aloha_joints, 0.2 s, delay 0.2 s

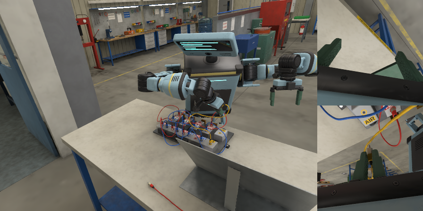R joints 131 26 -95 97 -45 71 118, 419 6 193, -35 47 -81, -80 -60 0, 10. L joints 138 77 -85 132 -77 100 -124, 372 336 207, 19 1 -98, 0 100 1, 110. Torso joints 420. Base. Camera 1287 -168 686, -88 -14 -45, -11 99 -10
[2.410, 1.341, -1.488, 2.305, -1.350, 1.750, -2.159, 1.00, 2.278, 0.455, -1.654, 1.691, -0.785, 1.246, 2.066, 0.09, 0.420, 0.000, 0.000, 0.000]

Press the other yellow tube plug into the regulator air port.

[2.409, 1.344, -1.488, 2.305, -1.350, 1.749, -2.161, 1.00, 2.102, 0.458, -1.673, 1.671, -0.812, 1.183, 1.905, 0.00, 0.420, 0.000, 0.000, 0.000]
